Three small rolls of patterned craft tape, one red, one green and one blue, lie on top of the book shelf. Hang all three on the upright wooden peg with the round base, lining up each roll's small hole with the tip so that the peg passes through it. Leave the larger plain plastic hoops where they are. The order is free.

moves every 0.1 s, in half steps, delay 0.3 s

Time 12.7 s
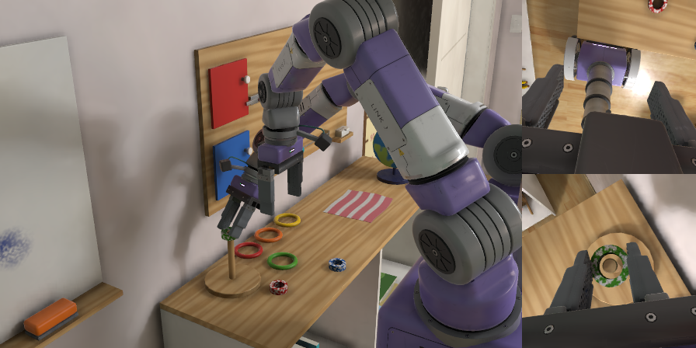C522 R478664553453581465440500580038e561571547 L510626513500600500555500583094e533530452

R500576500
R500564500
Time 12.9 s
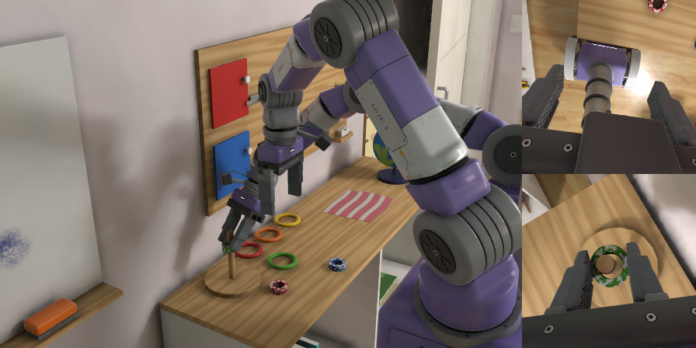C522 R478674553453581465440500580038e559578548 L510626512500600500555500583094e533530452

R502542501
R502524501500500500530
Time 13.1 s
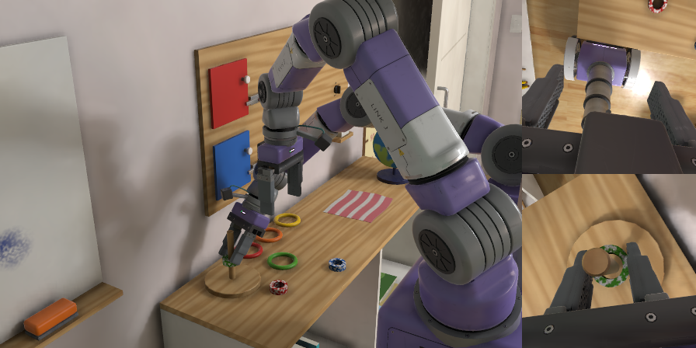C522 R478683553453581465440500580038e558585549 L510626513500600500555500583094e533530452

R499510502
R500506500
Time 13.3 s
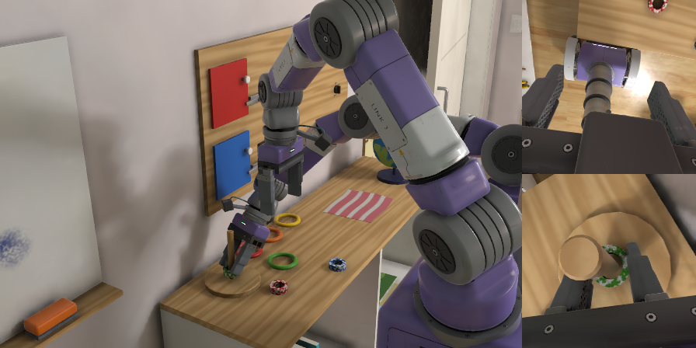C522 R478689553453581465440500580038e557592549 L510626513500600500555500583094e533530452

hold
hold
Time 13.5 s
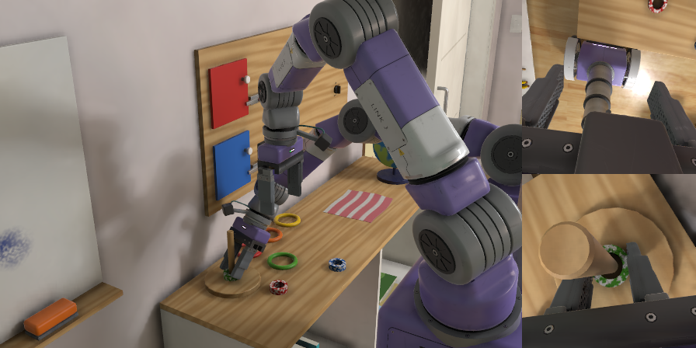C522 R478691553453581465440500580038e557594549 L510626513500600500555500583094e533530452

hold
hold
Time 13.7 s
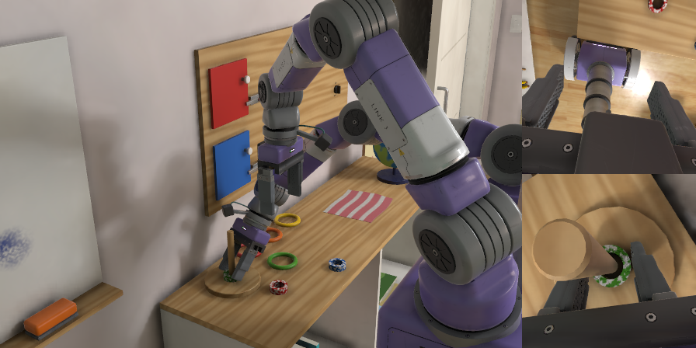C522 R478692553453581465440500580046e557595549 L510626513500600500555500583094e533530452

hold
hold
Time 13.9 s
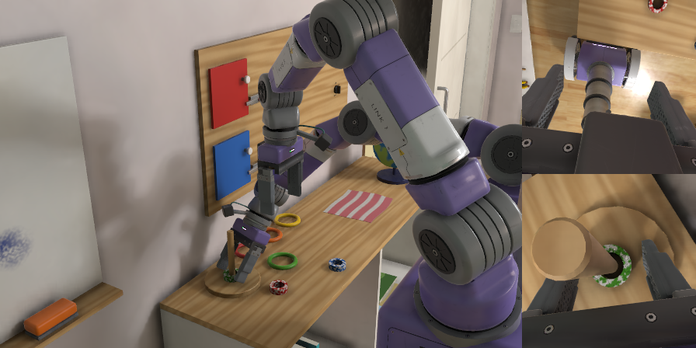C522 R478692553453581465440500580068e557595549 L510626513500600500555500583094e533530452

R508490506
R521478515
R539462528500498500500
R555450534500494500500
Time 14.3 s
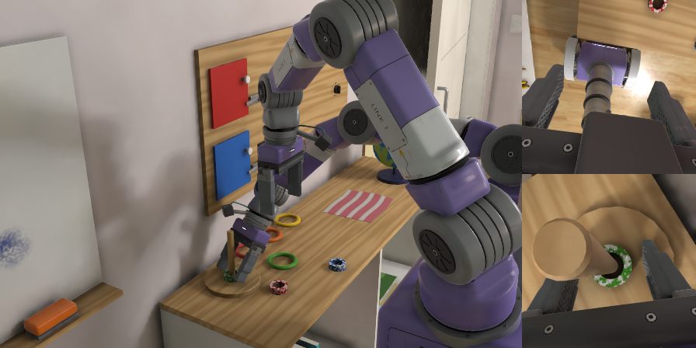C522 R478692553453581465440500580068e557595549 L510626513500600500555500583094e533530452

R569446520500484500500
R578454497500474500500
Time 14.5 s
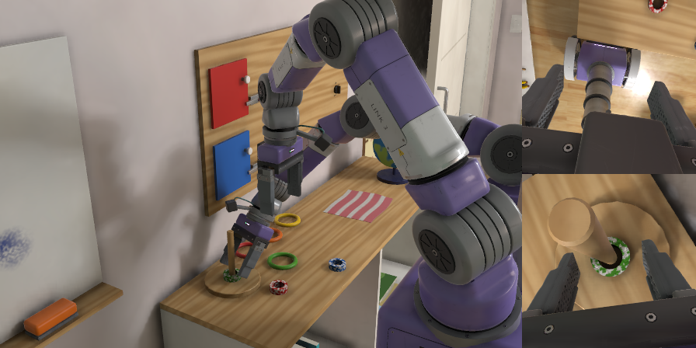C522 R481688555453581465440500580068e558592551 L510626513500600500555500583094e533530452

R574476461500468500500
R563502435498468499500
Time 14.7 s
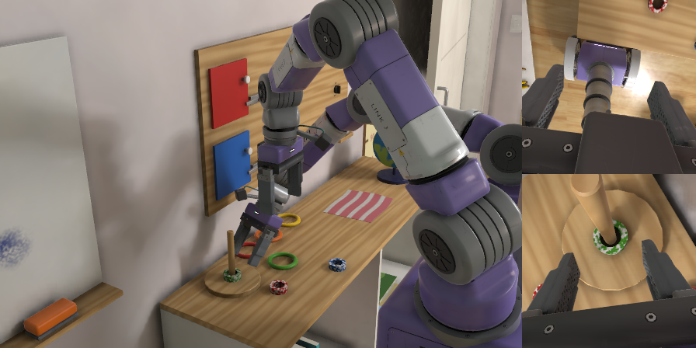C522 R488682559454581464438500578068e563586554 L510626513500600500555500583094e533530452

R547524433498472499500
R536536449500476500500
